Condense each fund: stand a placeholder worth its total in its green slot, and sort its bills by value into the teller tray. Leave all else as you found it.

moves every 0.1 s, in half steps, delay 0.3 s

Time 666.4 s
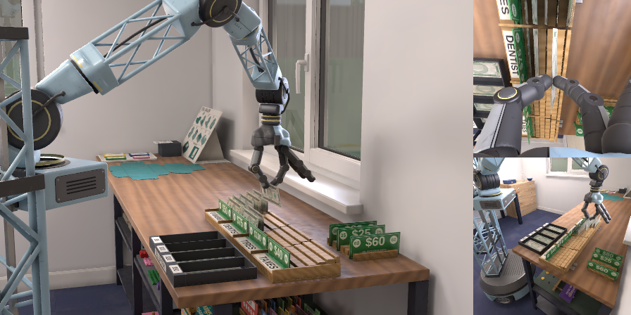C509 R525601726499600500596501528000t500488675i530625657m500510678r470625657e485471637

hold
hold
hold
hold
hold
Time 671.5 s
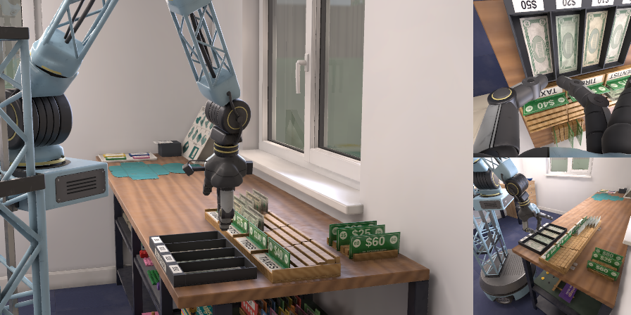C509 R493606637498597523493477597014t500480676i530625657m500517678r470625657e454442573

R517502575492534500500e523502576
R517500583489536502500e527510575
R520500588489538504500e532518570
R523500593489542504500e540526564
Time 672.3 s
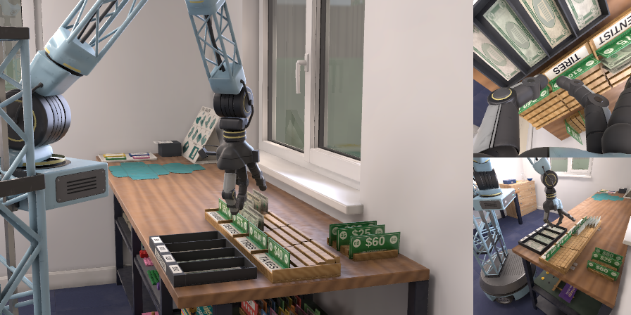C509 R501605668503600508541491591014t500481676i530625657m500517678r470625657e465445601

R530502621490554508500e534550599
R533502625490556510500e534560599
R533508624491556512500
R531518617493552513500
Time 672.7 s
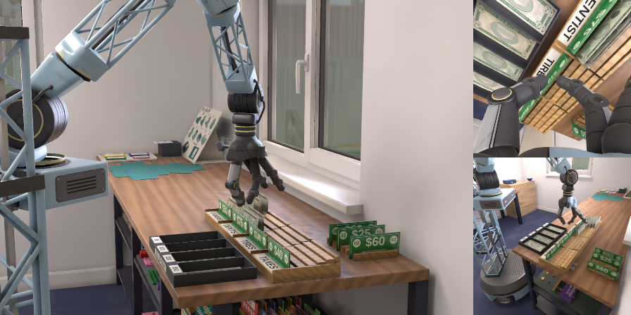C509 R508606694498600499574502568014t500481676i530625657m500517678r470625657e477457623

R524534589496540509500
R515554546499520504500
R511560515e523544517
R514546503
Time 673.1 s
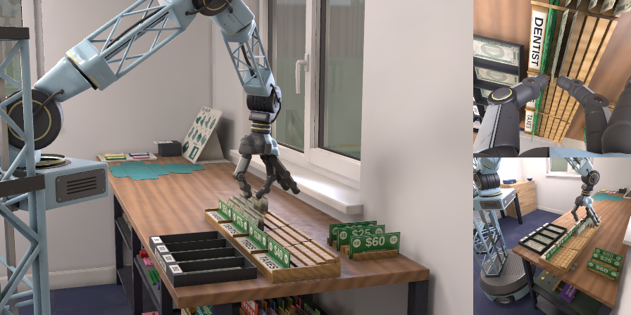C509 R514607717489599495592512537014t500481676i530625657m500517678r470625657e482468638

R516534503502500498500
R510528502
R504522501
hold
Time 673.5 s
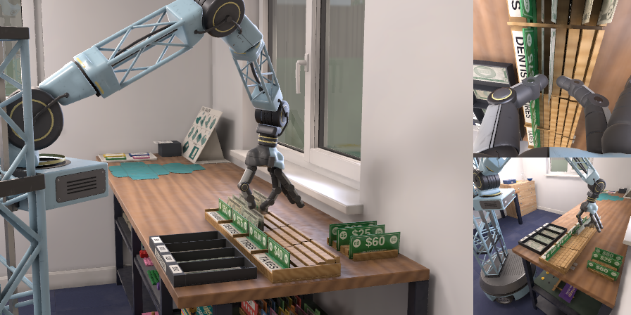C509 R518619724486599495595515528014t500481676i530625657m500517678r470625657e488480646

R500500500
hold
hold
Rt500505500m500497500
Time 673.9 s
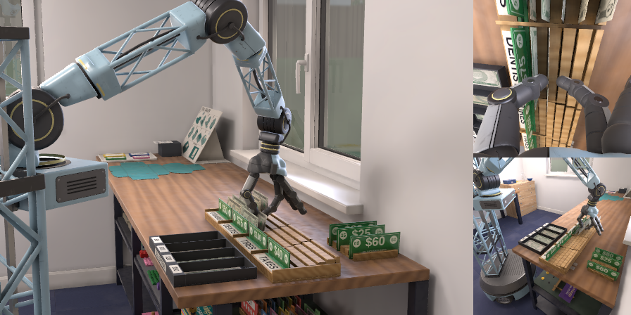C509 R519623724486599496595514528014t500481676i530625657m500517678r470625657e489482646

hold
Rt500505500
Rt500506499m500497500
Rm500496500
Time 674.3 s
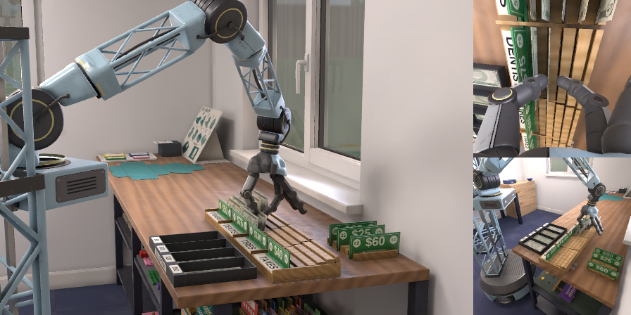C509 R519623724487599496595514528009t500483676i530625657m500516678r470625657e489482646

hold
Rt500502500m500496499
Rm500496499
hold
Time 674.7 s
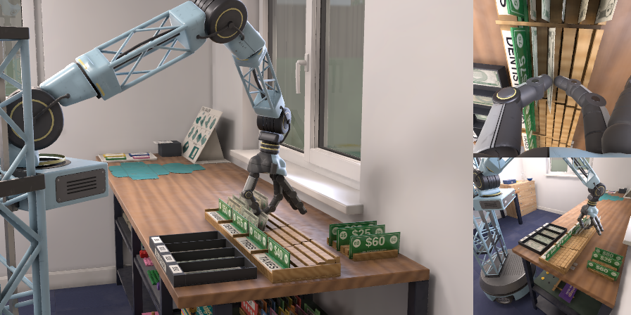C509 R519623724487599496595514528000t500488675i530625657m500512678r470625657e489482646

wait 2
R500476500500500498500
R500448500501500496500
R502420502504500489500e469440481
R503408505506500483500e456424478
R501416504505500485500e454432484
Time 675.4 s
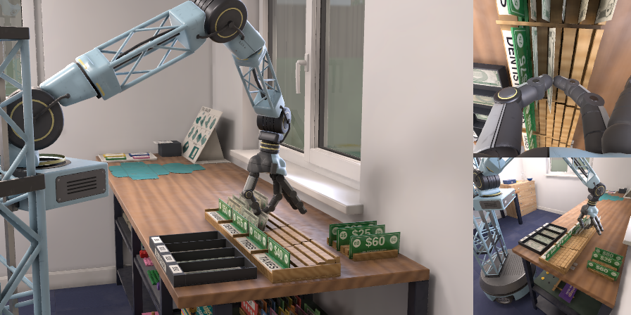C509 R519621724487599496595514528000t500489675i530624657m500511678r470625657e488481646

R499438504502500488500e463450490
R502470502
R502490500500500498500
hold
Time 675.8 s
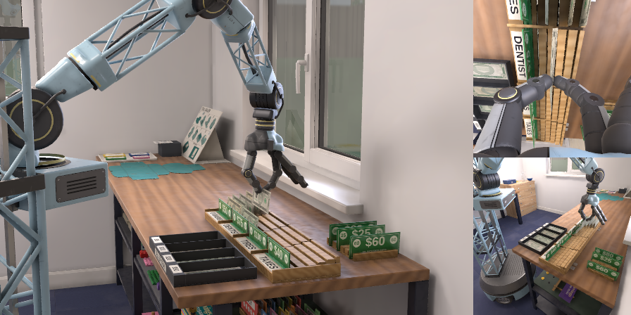C509 R519602725498600500596502528000t500489675i530625657m500511678r470625657e478464642

hold
hold
hold
hold
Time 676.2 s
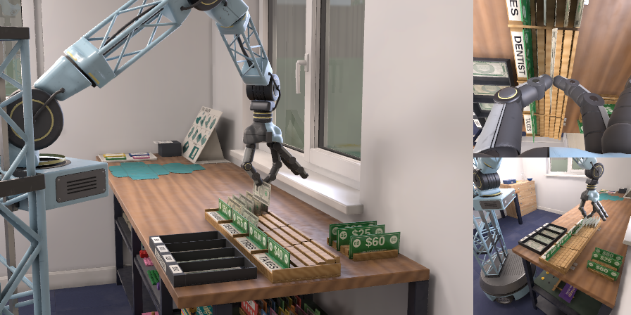C509 R520599725500600500596500528000t500489675i530625657m500511678r470625657e477463642

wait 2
R484500490502486498500
R465500480503470497500
R449496469505456495500
R440498463508448493500
R433500457509442496500e489466438
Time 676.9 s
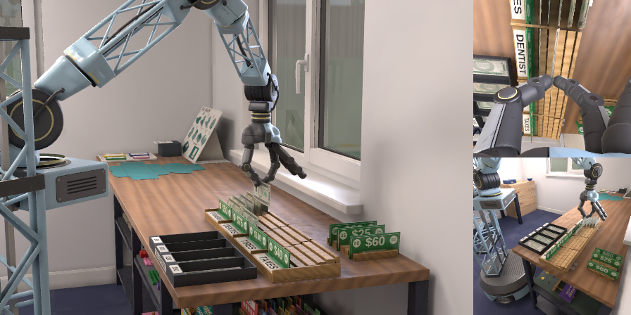C509 R518600724500600501594499535000t500489675i530625657m500511678r470625657e477462641

R431498457511440496500e494474433
R434498455511440498500e496480430
R432500455510442500500e500488431
R433500457510442500500e506494426
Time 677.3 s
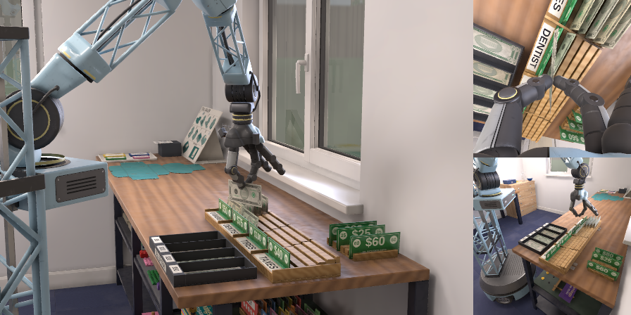C509 R504599716503600507573493568000t500489675i530625657m500511678r470625657e473455632

R433500457510440502500e512504423
R435500458509440504500
R435500458509440504500
R435502458509440506500
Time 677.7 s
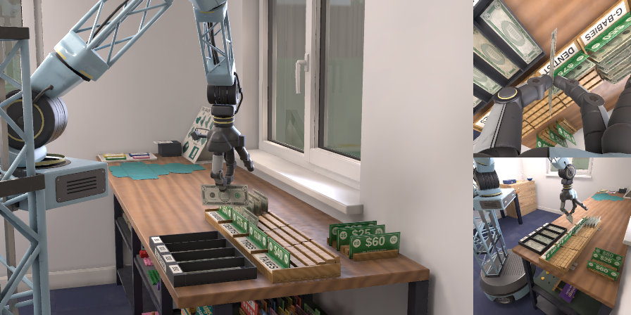C509 R490600707500599516536486592000t500488675i530625657m500511678r470625657e472451617

R439510461509442506500
R449536473509452508500e552560450
R456562487507464508500e559570484
R473580502505480505500e553564519
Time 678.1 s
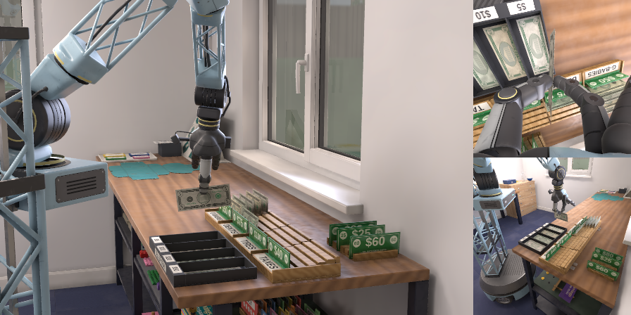C509 R475600698489597520493480598000t500488675i530625657m500511678r470625657e475454601

R485582513503492503500e542552542
R492572519505500503500e534544540
R494558517509502504500e528540522
R499542504514500503500e523536497
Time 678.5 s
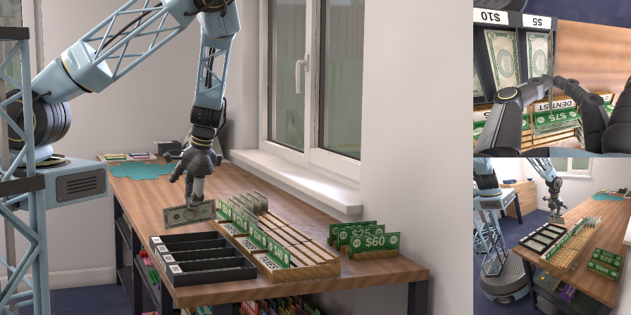C509 R467613697481596521472474592000t500488675i530624657m500511678r470625657e485466597

R504532491514500503500e520536472
R509522477514502503500
R511516470514502503500
R507508477510500502500
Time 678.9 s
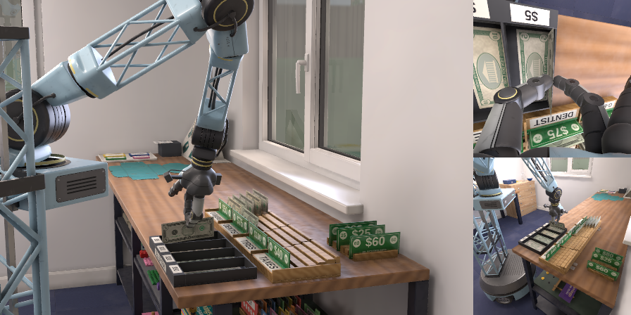C509 R466625699478594528472467590000t500488675i530625657m500511678r470625657e492476602

hold
hold
hold
hold
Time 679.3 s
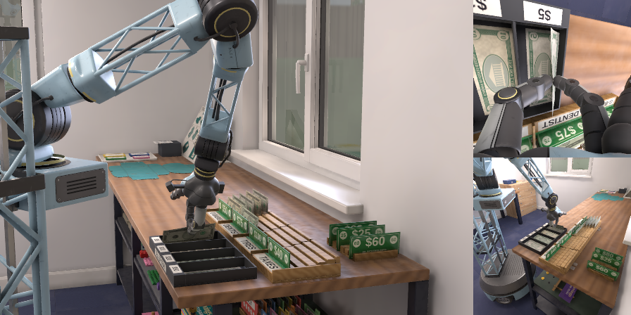C509 R468628694477591535474459587000t500488675i530625657m500511678r470625657e494482591

Rt500496501m500502501
R500496498t500492501m500507501
R502474488498500498500t500490500m500508500
R506446481497502495500t500494500m500505500e471458465
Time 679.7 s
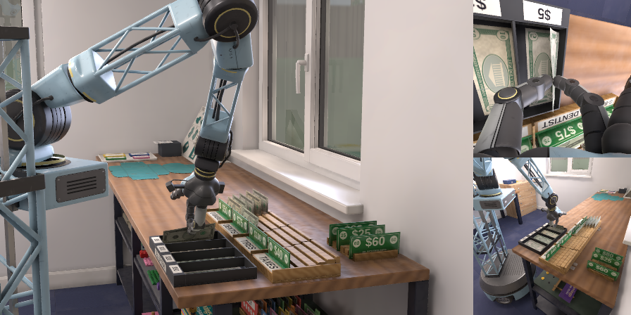C509 R468628694477591535474459587000t500488675i530625657m500511678r470625657e494482591

R513422478490510488500t500498500e451430469
R519410479485518483500e438414483
R529420498481532482500e437410519
R543450521478548487500e446420572
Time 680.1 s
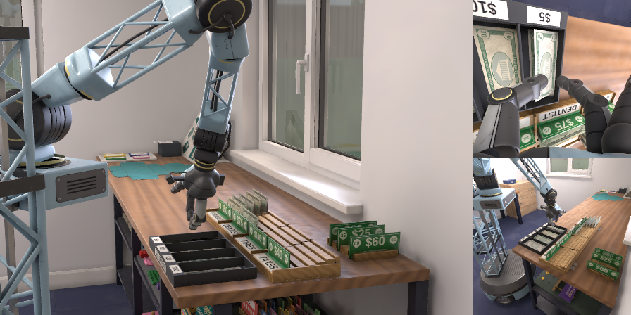C509 R469620692480592534474462589014t500480676i530624657m500517678r470625657e491477587

R552474542477560495500e459438608
R558490555478566499500e478468612
R561498558479570502500e498494606
R567506561478574506500e514518599
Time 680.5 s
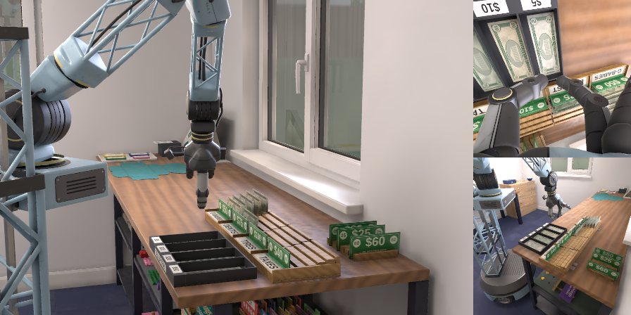C509 R477606692498597523497477597014t500481676i530624657m500517678r470625657e479459592

R570506566479578510500e521532594
R571508568481580512500e527546585
R576506567483582515500e532556578
R574514565486578516500e535564569
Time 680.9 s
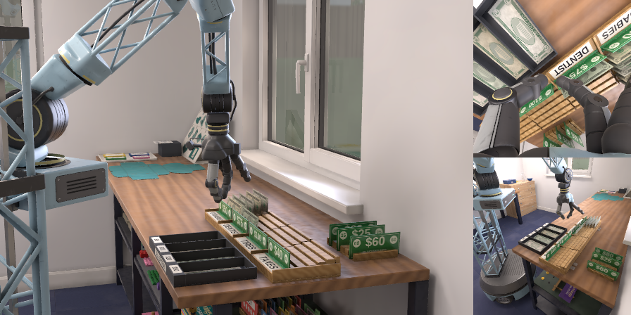C509 R491606704503600506548493587014t500481676i530624657m500517678r470625657e478457614

R569524560488572516500e537568559
R549542541493552513500e531564545
R526558520497526505500e524552530
R513558507e519540516
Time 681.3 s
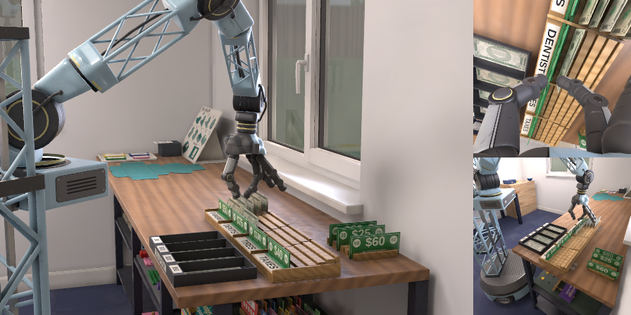C509 R508609720489599496591511539014t500481676i530625657m500517678r470625657e487473633

R511546504
R510534502
R506528501502500498500
R502518500
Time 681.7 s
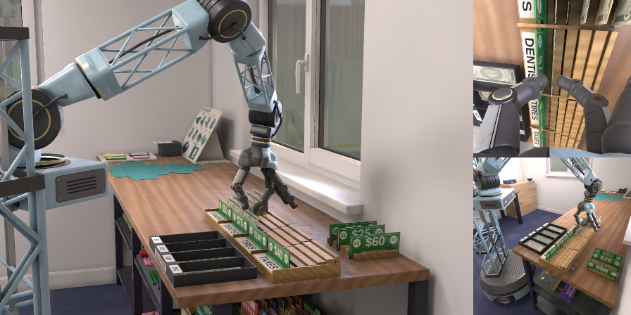C509 R512619722486599495595515528014t500481676i530625657m500517678r470625657e491481637

hold
R500500500
hold
Rt500505500m500497500
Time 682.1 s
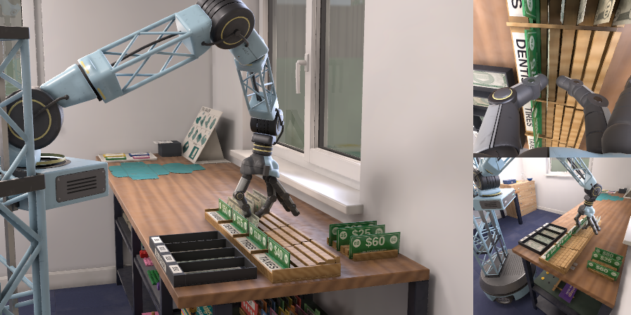C509 R513624723486599496595514528014t500481676i530625657m500517678r470625657e493485639

Rt500506500m500496500
Rt500506499
Rt500506499m500495499
Rm500495499
Rm500495499
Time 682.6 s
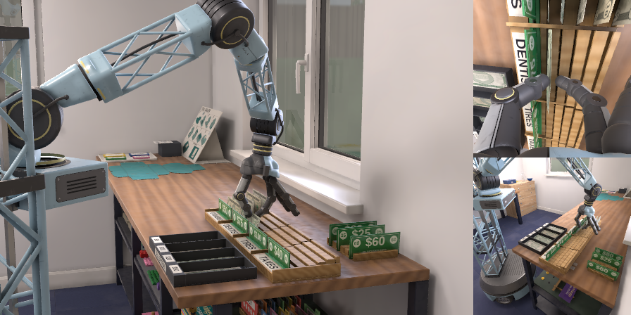C509 R513624723487599496595514528006t500485676i530625657m500514678r470625657e493485639

hold
hold
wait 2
R500474500500500498500
R500446500501500496500
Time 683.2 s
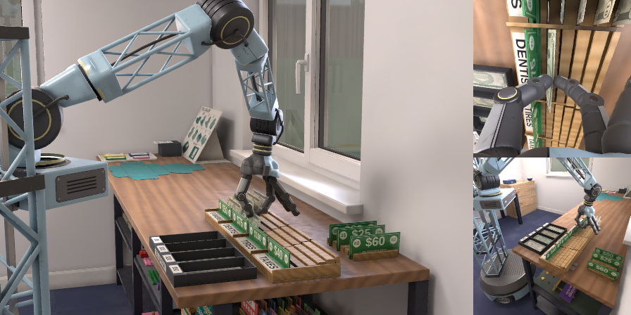C509 R513624723487599496595514528000t500488676i530625657m500510678r470625657e493485639

R500414502502500488500e467436481
R502404502506500483500
R502412502505500485500
R500434502502500488500
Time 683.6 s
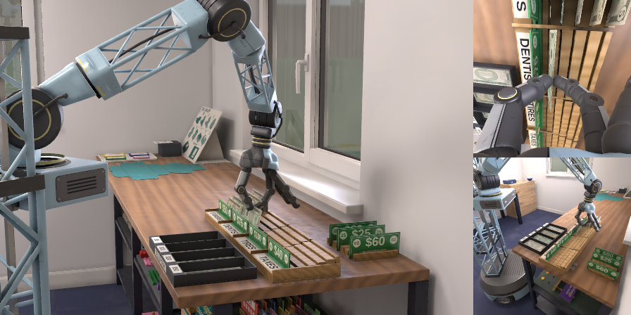C509 R513616723489599497595511528000t500488676i530624657m500510678r470625657e491481638

R500468502
R500490500
hold
hold
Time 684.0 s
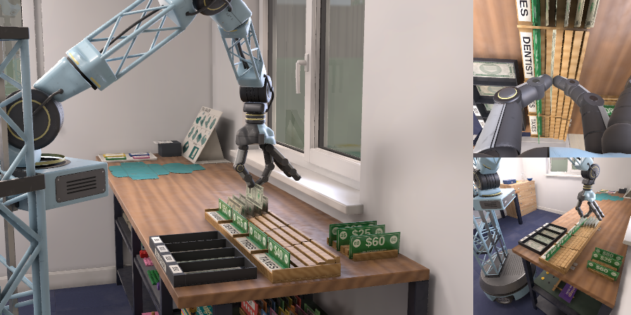C509 R514599723500600500596500528000t500488676i530625657m500510678r470625657e481465635

hold
hold
hold
hold
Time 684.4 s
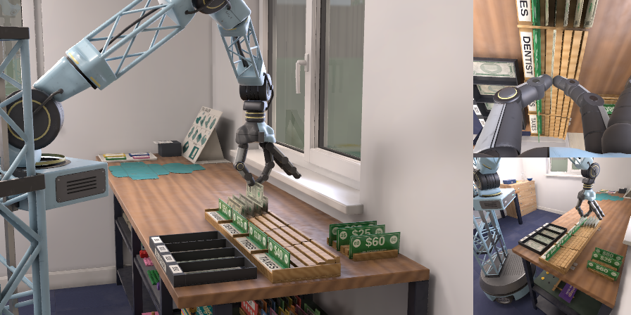C509 R514599723500600500596500528000t500488676i530625657m500510678r470625657e481465635

hold
R490500479503486497500
R479500455505470495500e493476454
R468498428507456495500e491470427
R463500414507448495500e488466412
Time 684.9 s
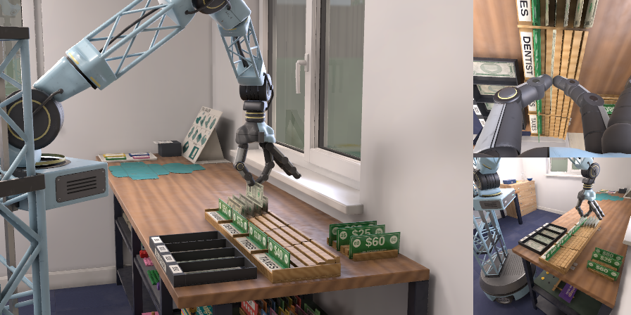C509 R514599723500600500596500529000t500488676i530625657m500510678r470625657e481465635

R460500408509444496500e486468403
R459498405509442496500e479466408
R462500408509444498500e465460423
R464500411508446500500e458458436
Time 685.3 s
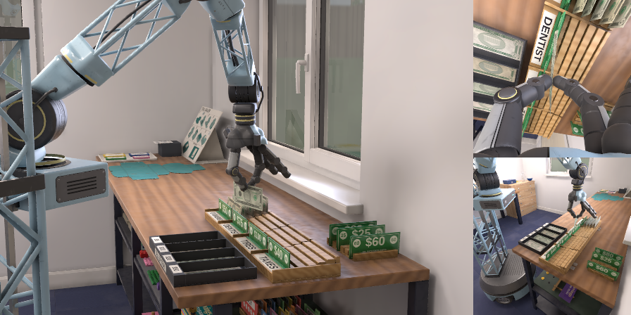C509 R507600708503600505580494559000t500488676i530625657m500510678r470625657e478459621

R463500413508448502500e460464438
R467500415508448502500e467474436
R468502418508450502500e473484433
R468502420508450502500e478490430
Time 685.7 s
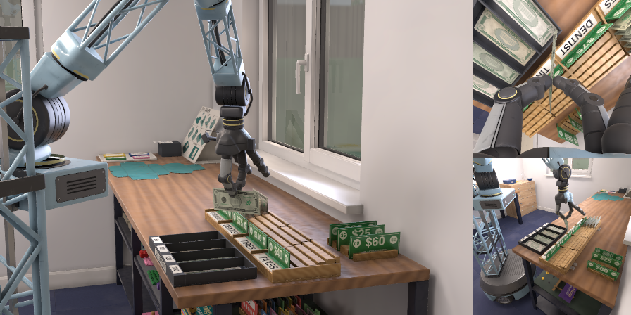C509 R497600686501599514545487588000t500488676i530625657m500510678r470625657e469448601

R468500420507450504500e480496428
R468502420507450506500e482500431
R469506422507450506500e485504436
R469524432507454506500e500512451
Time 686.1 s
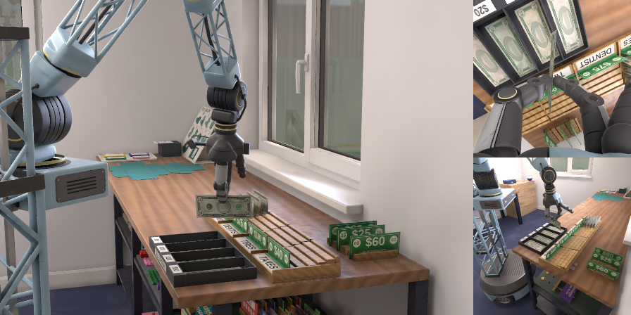C509 R490600671495598519514482597000t500488676i530625657m500510678r470625657e464445591

R473550445505460505500e528534463
R478572471503472505500e553552481
R487582495503488503500e563554509
R491578514505496503500
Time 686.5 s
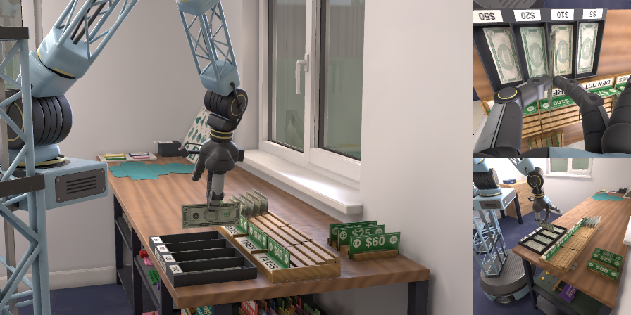C509 R483603656485597521480476595000t500488676i530625657m500510678r470625657e460446577

R493564521508500502500
R498548512510502502500
R502536498512502502500
R508528483514500503500
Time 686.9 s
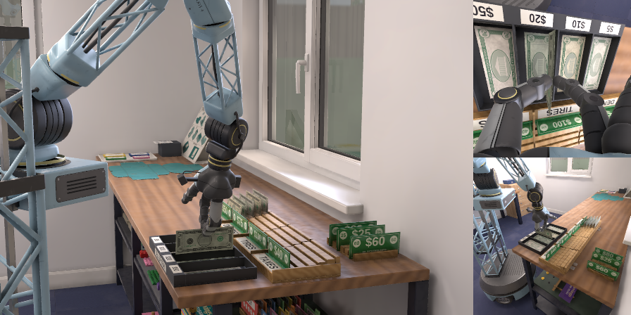C509 R480620655480595523472472592000t500488676i530624657m500510678r470625657e473457576

R511520470516500503500
R508512473512500502500
R503504484
hold
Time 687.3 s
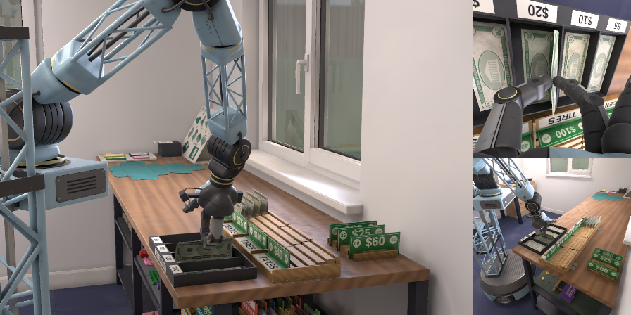C509 R481628653477592533473462588000t500488676i530625657m500510678r470625657e480471564

R500500502500500500500
hold
hold
hold
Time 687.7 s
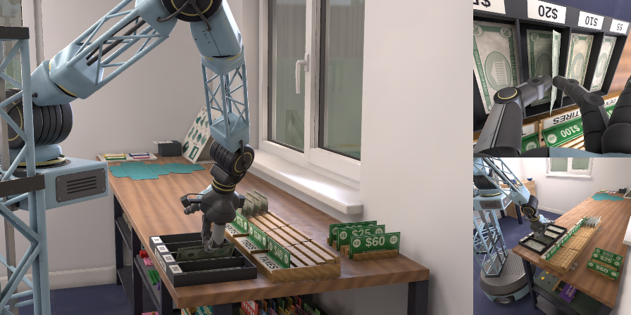C509 R481628652477591535473460587000t500488676i530625657m500510678r470625657e479473560

Rt500495500m500505500
R502494498t500491500m500508500
R504472489t500491500m500508500
R506446481497502495500t500495500m500504500
R508422481490508488500t500499500e432424494
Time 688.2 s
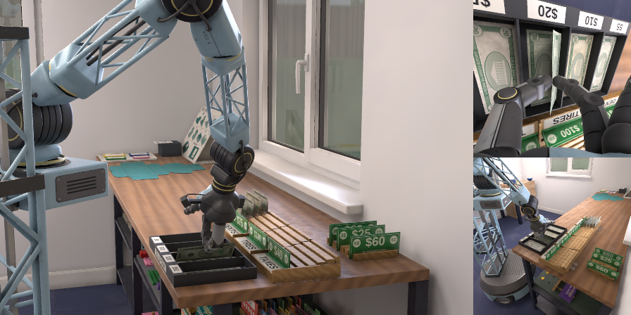C509 R481628652477591535473459587002t500487675i530625657m500512678r470625657e479473560

R511408494486514481500e418408509
R517418518485520483500m500499500e435416535
R521448554486528489500e477442571
R526472581487532493500e507466591
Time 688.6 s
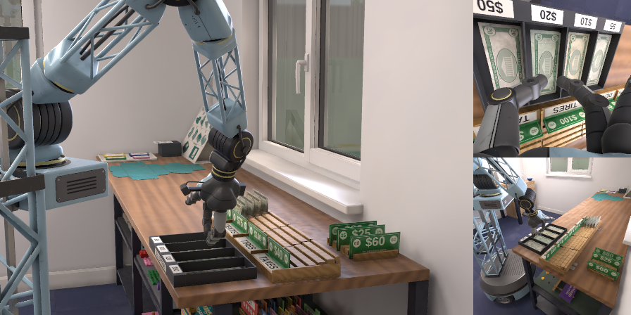C509 R482618649482593533474463589015t500480676i530625657m500518678r470625657e470464558

R527484594489534496500e525486593
R526490598490536498500e538506584
R526496600492536500500e550524574
R526498600491536502500e556538563
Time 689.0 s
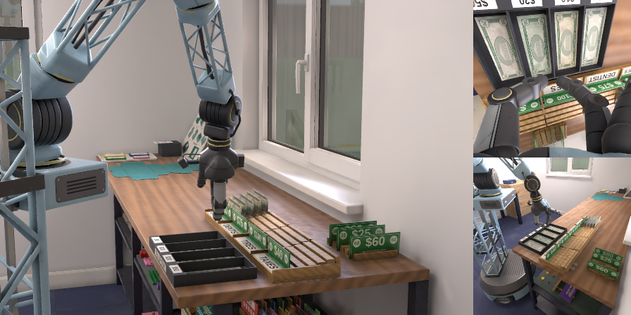C509 R488605660498597523492477597013t500481676i530625657m500517678r470625657e465450576

R526496598491536502500e557546559
R526498598492534500500e545538575
R526498600491534502500e532524593
R526498601491536502500e523520603
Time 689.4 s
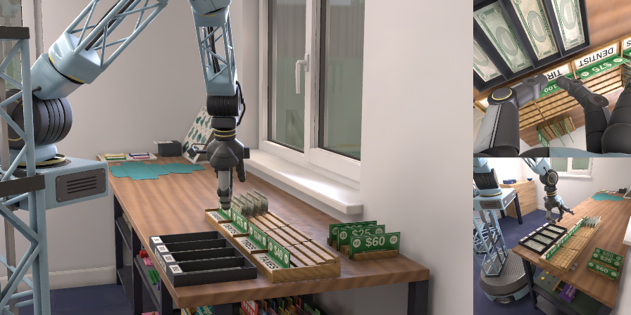C509 R494604678502599517515483597013t500481676i530625657m500517678r470625657e474455587

R529498606491538504500e522526607
R532498611491540504500e522536611
R536498620491542506500e519544614
R537498626491544506500e518554618
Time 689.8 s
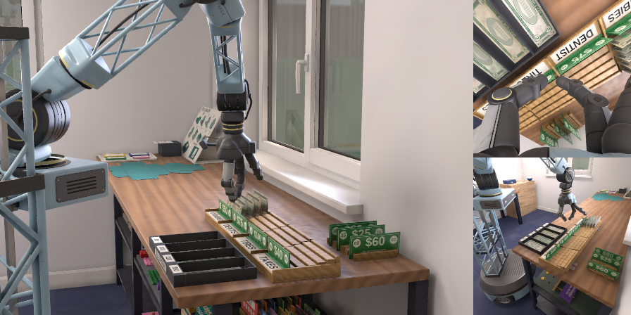C509 R501604702503600508543491590013t500481676i530625657m500517678r470625657e484464611

R536498628491546506500e514562617
R536500628490546508500e508568616
R537500624492544509500e503572611
R537500616494542507500e498572604
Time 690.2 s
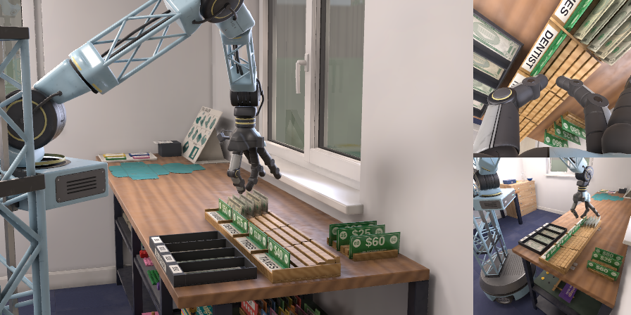C509 R509603728499600500570501572013t500481676i530625657m500517678r470625657e488476635

R535504607496540507500e494576597
R532516599496536507500e489582592
R527534583499530506500e491584580
R519552547500518502500
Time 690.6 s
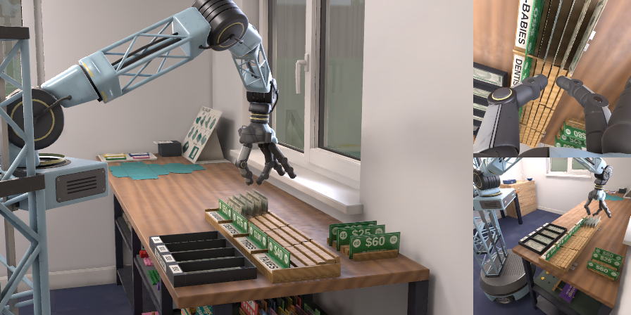C509 R516603751492600495587509548013t500481676i530625657m500517678r470625657e489488653

R513558515
R514546503
R518534504
R514528503
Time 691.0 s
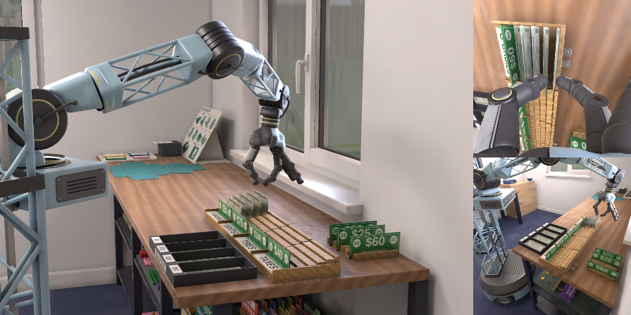C509 R521609768486599495595515528013t500481676i530625657m500517678r470625657e487505671

R508522500
R502512498
hold
R500500500
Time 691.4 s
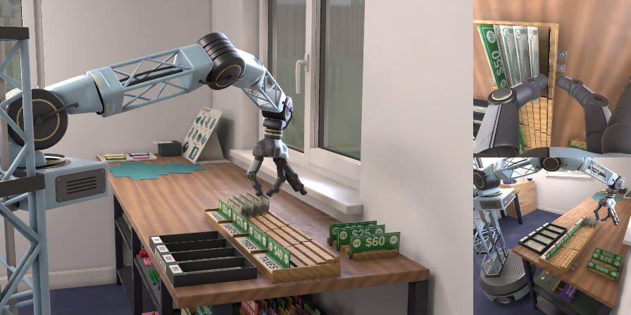C509 R524618769487599496595514528013t500481676i530625657m500517678r470625657e488512673

hold
Rt500505500m500497500
hold
Rt500505500m500497500
Rt500506499m500496500
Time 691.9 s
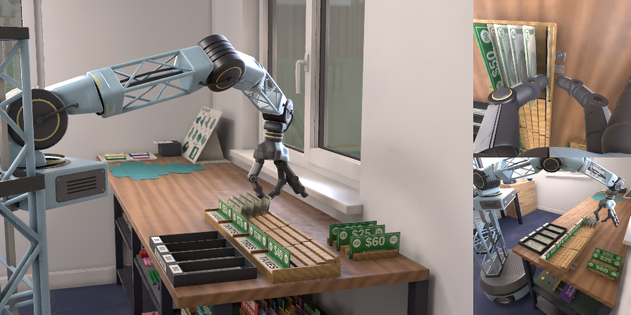C509 R525619769487599496595514528013t500481676i530625657m500517678r470625657e488512673

hold
Rm500496499
Rm500496499
hold
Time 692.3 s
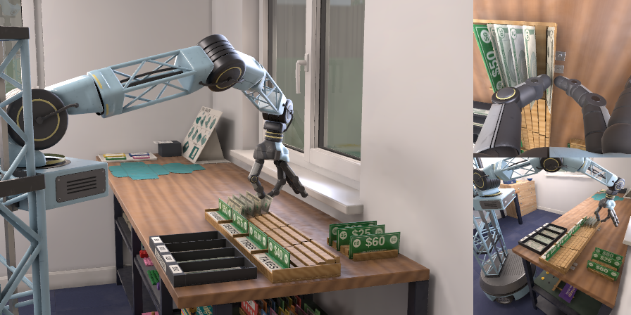C509 R525619769487599496595514528002t500488675i530625657m500512678r470625657e488512673

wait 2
R500478500
R500456500500500498500
R502430502504500491500e494446480
R502422502506500483500e489426475
R502430502506500483500e486430479
